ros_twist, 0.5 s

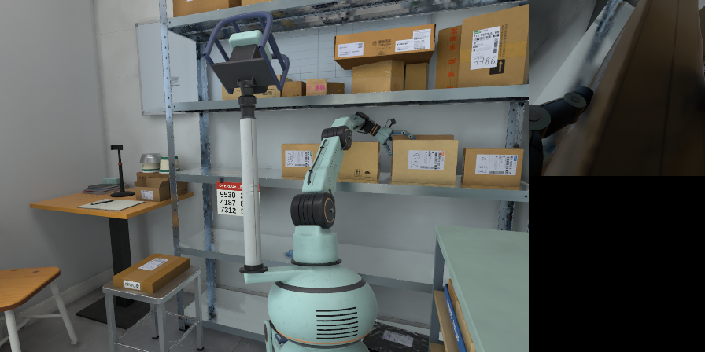R 405 -562 1061, -39 -77 -51, -89 46 -1, 87, tips 0 -31 151, 50 37 146, -50 36 147. Base. Camera -1049 277 1169, 98 -11 -15, -11 -99 -2

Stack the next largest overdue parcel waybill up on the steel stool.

twist: {linear: {x: 0.016, y: 0.021, z: 0.044}, angular: {x: -0.29, y: -0.16, z: -0.13}}
gripper: {position: 0.072}
thumb: {thumb_x: 0.000, thumb_y: 0.000, thumb_z: 0.000}
index: {index_x: 0.004, index_y: -0.004, index_z: 0.000}
middle: {middle_x: -0.006, middle_y: 0.000, middle_z: 0.000}
cmd_vel: {linear: {x: 0.000, y: 0.000}, angular: {z: 0.000}}
